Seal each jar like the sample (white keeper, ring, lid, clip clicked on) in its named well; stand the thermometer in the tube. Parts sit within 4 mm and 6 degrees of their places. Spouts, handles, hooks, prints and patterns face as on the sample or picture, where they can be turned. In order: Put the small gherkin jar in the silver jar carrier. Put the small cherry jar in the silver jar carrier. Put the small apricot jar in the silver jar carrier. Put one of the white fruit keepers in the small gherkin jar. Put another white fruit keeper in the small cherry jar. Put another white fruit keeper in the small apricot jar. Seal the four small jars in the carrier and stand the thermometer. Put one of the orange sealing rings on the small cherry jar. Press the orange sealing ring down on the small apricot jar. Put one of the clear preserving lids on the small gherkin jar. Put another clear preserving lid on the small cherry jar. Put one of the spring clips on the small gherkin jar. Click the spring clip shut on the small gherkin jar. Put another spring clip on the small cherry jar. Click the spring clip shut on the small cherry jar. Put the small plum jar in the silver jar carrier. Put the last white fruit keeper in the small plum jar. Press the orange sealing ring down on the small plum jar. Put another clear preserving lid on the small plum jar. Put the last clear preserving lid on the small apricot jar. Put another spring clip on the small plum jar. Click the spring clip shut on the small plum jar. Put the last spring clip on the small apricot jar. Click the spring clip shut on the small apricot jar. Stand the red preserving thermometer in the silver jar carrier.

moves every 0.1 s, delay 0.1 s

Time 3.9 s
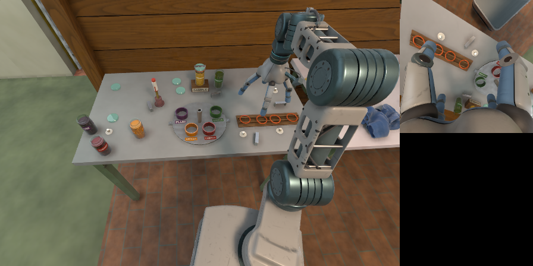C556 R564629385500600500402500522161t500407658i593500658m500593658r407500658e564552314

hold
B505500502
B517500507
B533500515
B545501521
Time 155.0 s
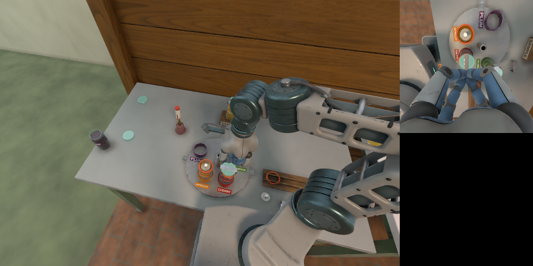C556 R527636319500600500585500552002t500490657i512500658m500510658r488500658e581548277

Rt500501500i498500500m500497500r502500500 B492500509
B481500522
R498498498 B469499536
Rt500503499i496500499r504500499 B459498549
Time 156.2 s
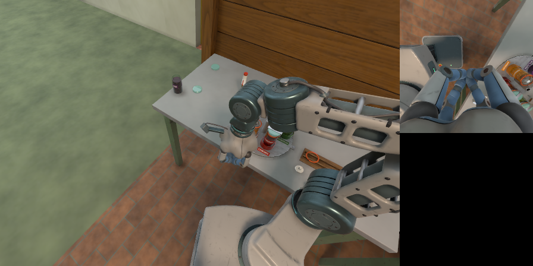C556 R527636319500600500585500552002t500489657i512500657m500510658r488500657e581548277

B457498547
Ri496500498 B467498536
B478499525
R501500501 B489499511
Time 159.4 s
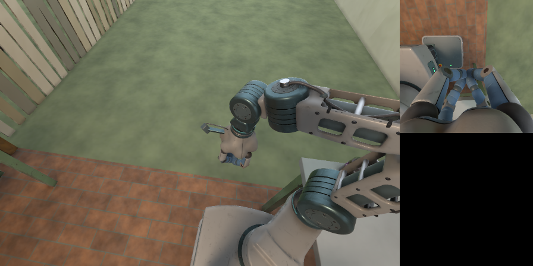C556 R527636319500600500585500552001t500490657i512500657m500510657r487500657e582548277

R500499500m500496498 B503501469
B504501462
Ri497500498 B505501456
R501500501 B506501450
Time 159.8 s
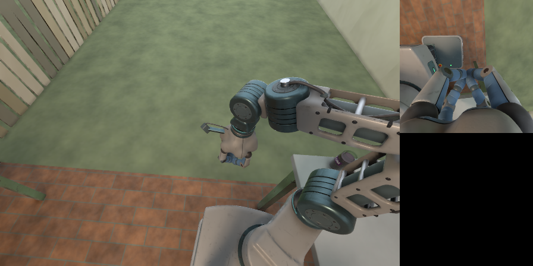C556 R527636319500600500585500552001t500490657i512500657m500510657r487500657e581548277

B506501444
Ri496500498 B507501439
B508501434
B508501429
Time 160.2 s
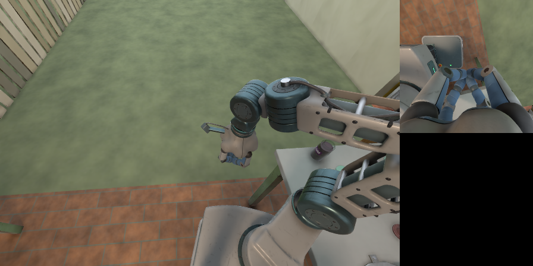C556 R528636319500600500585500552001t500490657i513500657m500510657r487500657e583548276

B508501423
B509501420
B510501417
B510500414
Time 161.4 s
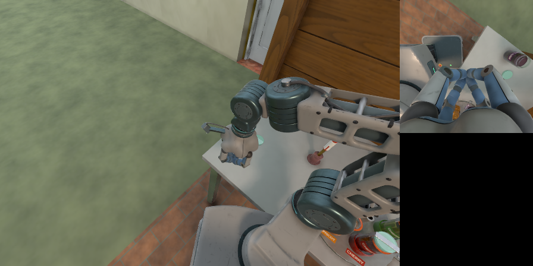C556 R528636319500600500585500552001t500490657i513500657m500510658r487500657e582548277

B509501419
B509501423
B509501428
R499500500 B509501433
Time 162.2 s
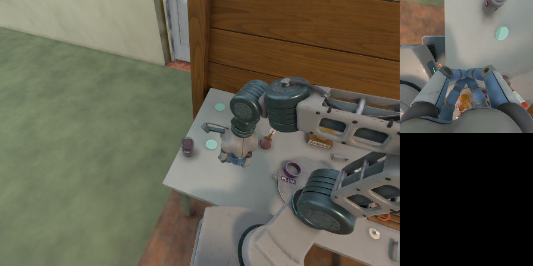C556 R528636319500600500585500552001t500490657i513500657m500510658r487500657e582548276

B505501464
B504501470
B503501478
B503502486
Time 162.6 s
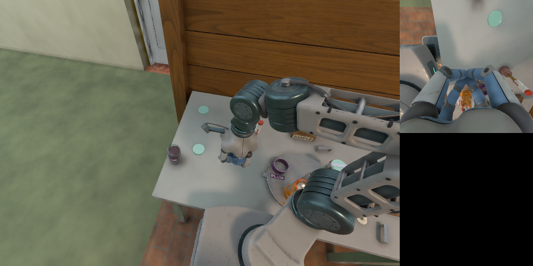C556 R528636319500600500585500552001t500490657i513500657m500510658r487500657e582548276

R499501500 B502502493
hold
hold
Rm500495497
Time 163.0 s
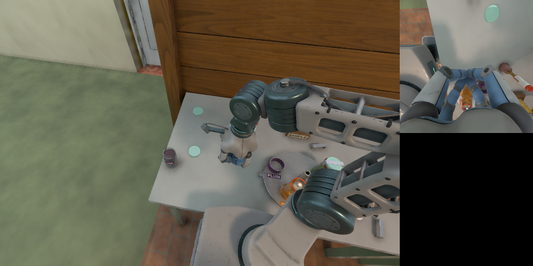C556 R527636319500600500585500552001t500490657i513500657m500510658r487500657e581548277

hold
hold
R494495502t500499500i500500499m500499499r501500499 B500500500
R488491504500499500500t500484502i515500502m500516502r485500502
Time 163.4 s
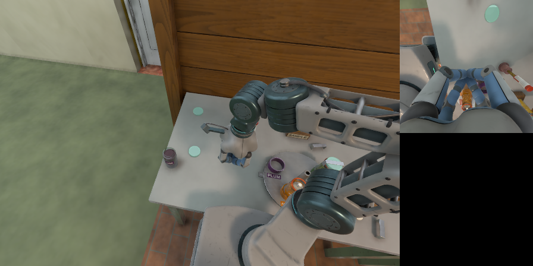C556 R527636319500600500585500552001t500490657i513500657m500510657r487500657e581548277

R482494506500492500500t500469502i529500501m500530501r471500501
R478500507500485500500t500470500i534500500m500535500r466500500
R476505508500482500500t500478498i524500499m500526499r476500499
R476506508500481500500i512500499r488500499
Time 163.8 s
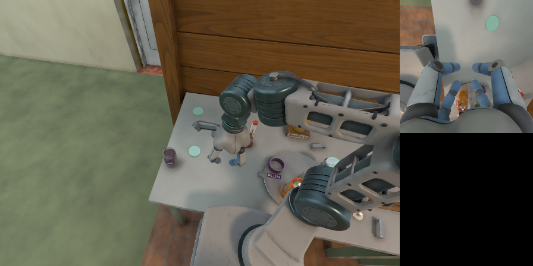C556 R519634321500600500577500564061t500460659i541500658m500539659r459500658e574548283

R477507508500481500500m500505499
R477507508500481500500i501500500r499500500
R477507508500481500500
R477507508500482501500i499500500
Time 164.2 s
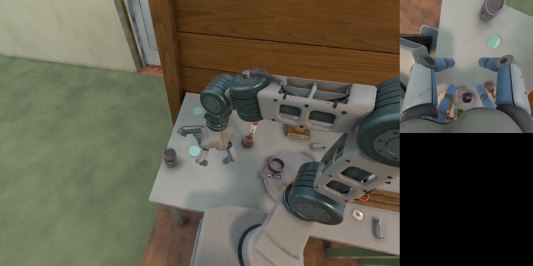C556 R509637325501600500556500583076t500453657i548500658m500548657r452500658e565548289

R477508508501482501500r501500500
R478508508501481500500m500499500
R478508507500481500500i499500500
R477508507500482500500
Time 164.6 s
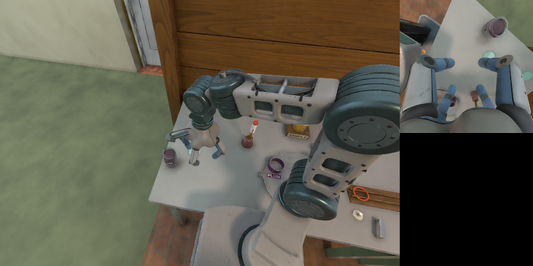C556 R499641328500600500531500595076t500453657i548500658m500547657r452500658e556549295

R477508508500482500500
R477507508500481501500
R477507508500481501500
R478508507501482500500
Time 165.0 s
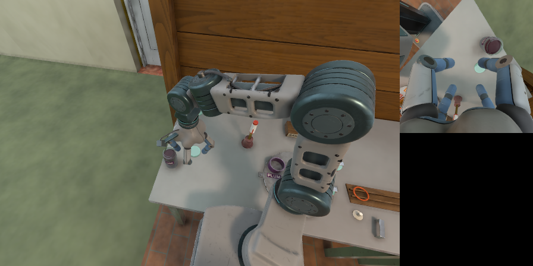C556 R490644331500600500503500600075t500453657i547500658m500547657r452500658e547551299

R478508507501482500500
R478508508500481500500
R478509508500481501500
R477510508500482501500
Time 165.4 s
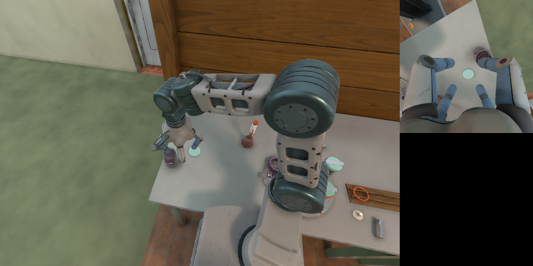C556 R480648335500600500476500597075t500453657i547500658m500547657r452500658e537554304

R478510507500482500500
R479511507500482500500
R482513506501484500500
R486513505501488501500
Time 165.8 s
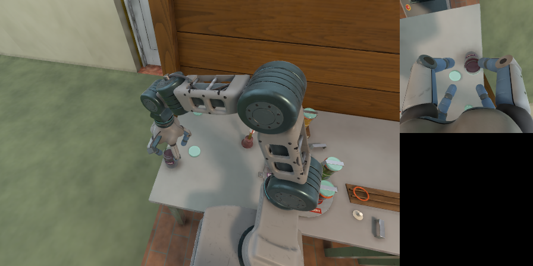C556 R471652338500600499451501587075t500453657i547500658m500547657r452500658e528558308

R492508502500493501500
R498503501
hold
hold
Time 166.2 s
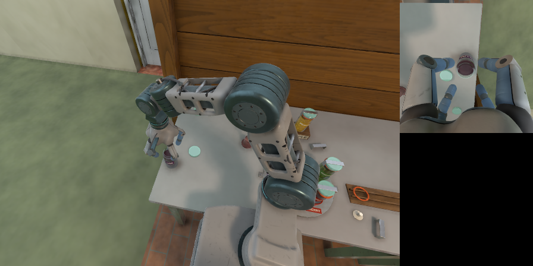C556 R468655339500600500443500582075t500453657i547500658m500547657r452500658e526559309

R501506499t500505500i495500500m500495500r505500500
R502513499
R502519500i495500500m500495500r505500500
R501520500t500504500i495500500m500495500r505500500
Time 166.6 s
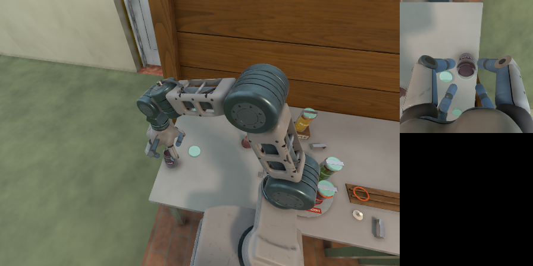C556 R468659338500600500444500583067t500457657i543500658m500543657r456500658e525561309

R500519500t500504500i495500500m500495500r505500500
R500516500t500504500i495500500m500495500r505500500
R500509500t500504500i495500500m500495500r505500500
Rt500504500i495500500m500495500r505500500
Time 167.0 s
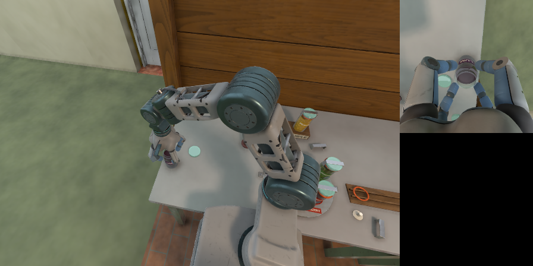C556 R468666338500600500444500583057t500462657i538500658m500537657r462500658e522563311

Rt500504500i495500500m500495500r505500500
Rt500501500i499500500m500501500r501500500
Rt500505498i491500497m500491497r509500497
R501499500t500510496i482500493m500482493r518500493
R504492500t500514495i475500490m500475490r524500490
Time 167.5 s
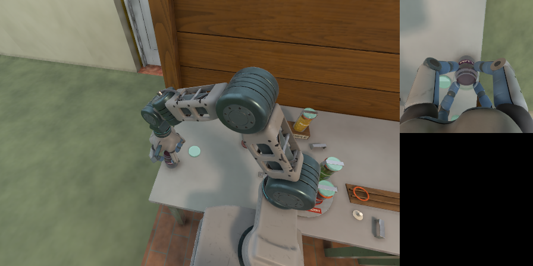C556 R468667338500600500444500583051t500465657i535500658m500535657r465500658e523563310

R510483499m500477490
R524480499501499500500i477500490
R539481498500498500500
R549486498500497500500m500478491
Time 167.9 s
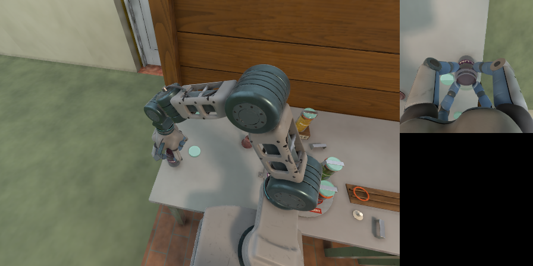C556 R476661338500600500443500582049t500466657i534500657m500534657r466500657e533558307

R552491498500497500500
R552494497500497499500
R552495497500497499500
R552495498
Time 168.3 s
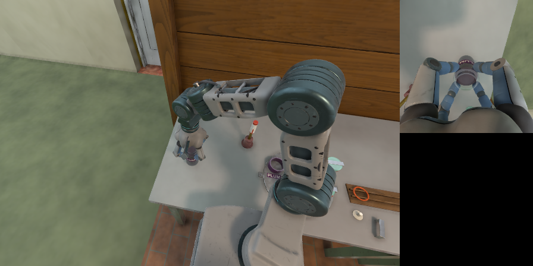C556 R497657337500600501439499579049t500466656i534500657m500534657r466500657e549552301

R552496498499498500500
R552496498499497499500
R553496498500497499500
R552495497500497499500
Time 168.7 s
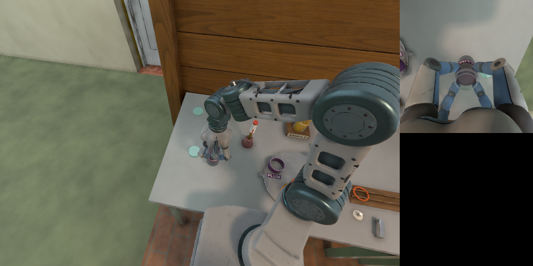C556 R519656336500600500436500577049t500466656i534500657m500534657r466500657e564549293

R552495497500497500500
R552495498500498500500
R552496498500498499500
R552496498500497499500
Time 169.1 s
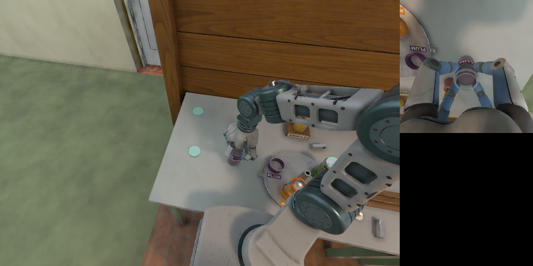C556 R542654336499600501433499575049t500466656i534500657m500534657r466500657e576548284

R552496498500497499500
R552496497500498499500
R552496497500498499500
R551498498500497500500
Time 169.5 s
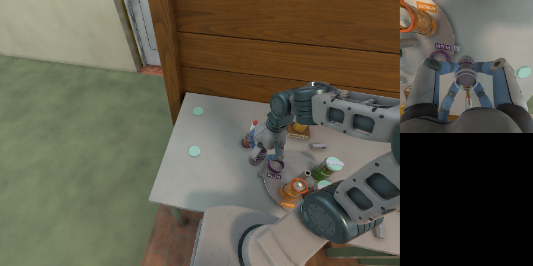C556 R564653335500600501430499572049t500466656i534500657m500534657r466500657e582548276

R548500499500497500500
R537504499
R525507499500499499500e507503501
R512505499
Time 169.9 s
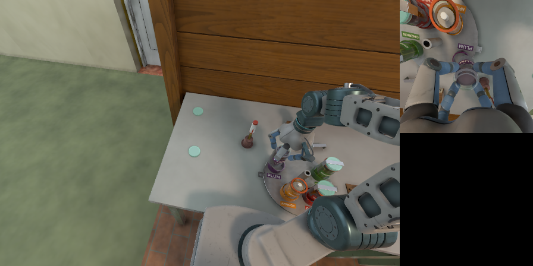C556 R582654334499600500428499569049t500466656i534500657m500534657r466500657e586548275

hold
hold
hold
hold
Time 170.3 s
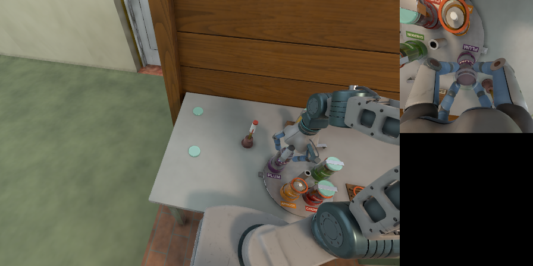C556 R584655334500600500428500569049t500466656i534500657m500534657r466500657e586548274

hold
R500503500500501500500
R500506500
R500508500
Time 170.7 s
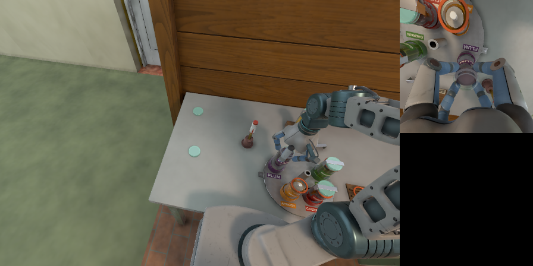C556 R584656334500600501428500570049t500466656i534500657m500534657r466500657e586549276

R500509500
R500513500
R500516500
R500514500
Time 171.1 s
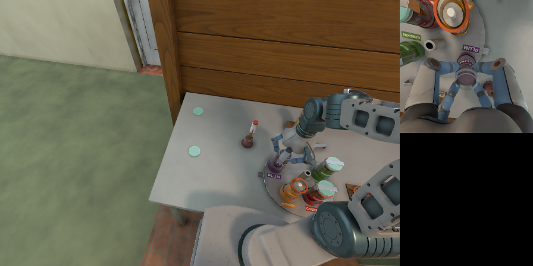C556 R584661334500600500428500570049t500466656i534500657m500534657r466500657e586549280

R500509500
hold
hold
hold
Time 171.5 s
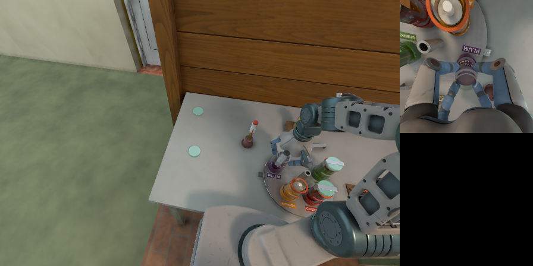C556 R584665334500600501428500570049t500466656i534500657m500534657r466500657e586550282

hold
R500501500t500506498i488500496m500489496r512500496
Rt500501500i499500500m500501500r499500500
Rt500498500i502500500m500502500r498500500
R500500499t500496500i504500500m500504500r496500500
Rt500492500i509500500m500508500r492500500
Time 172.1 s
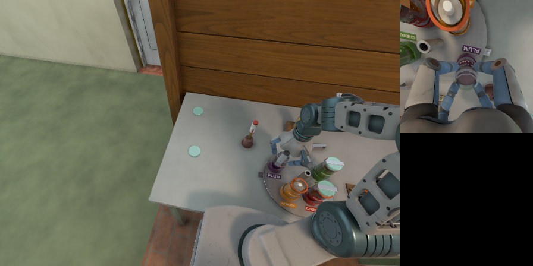C556 R584665334500600501428500570054t500463657i536500657m500537657r463500657e586550282

Rt500492501m500508500r492500500
Rt500495501r495500500
Rm500502500
hold
hold
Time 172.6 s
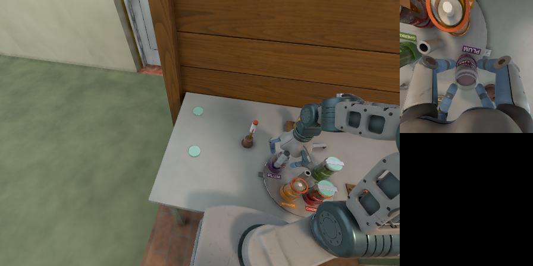C556 R584665334500600501428500570069t500456658i544500658m500544657r456500658e586550281

R500499500
hold
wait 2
R500489500t500512500i488500500m500489500r512500500
R501476499500501500500
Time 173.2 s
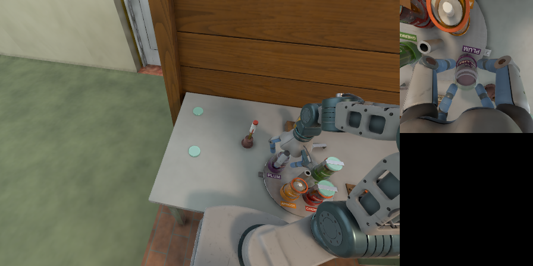C556 R584664334500600500428500570069t500456658i544500658m500544657r456500658e586549280

R506463496500502500500t500513500i488500500m500488500r512500500
R512457491500502500500t500508500i488500500m500488500r512500500
R524461483500503500500t500506500i494500500m500494500r505500500
R534472475499503500500t500505500i494500500m500495500r506500500
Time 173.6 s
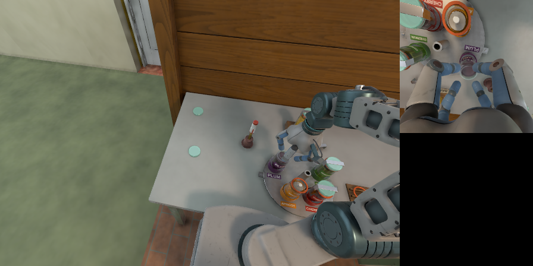C556 R588648331500600501430499571039t500472658i529500658m500529657r472500658e587548266

R541487470499503500500t500503499i496500499m500496499r504500499
R544499469499503500500t500508497i487500495m500488496r513500495
R545505468499503500500t500501500i499500500m500498500r501500500
R545508468500503500500t500499501m500501501
